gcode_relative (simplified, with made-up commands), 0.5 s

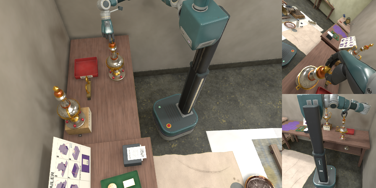R 471 -305 1128, 0 0 -100, 19 98 0, 21, tips 9 27 124, 24 62 125, 6 64 125, -10 40 60, -21 40 54. Base. Camera 669 761 2165, -19 -48 -86, -93 36 0

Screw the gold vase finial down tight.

G91 G1 X0.8 Y-1.4 Z-0.4 A0.1 B0.0 C-47.0 S6.9
M100 (thumb) 3.7 0.7 0.2
M100 (middle) -0.2 -1.1 -0.2
M100 (ring) 0.1 1.0 -2.4
M100 (little) -0.4 1.3 -2.3
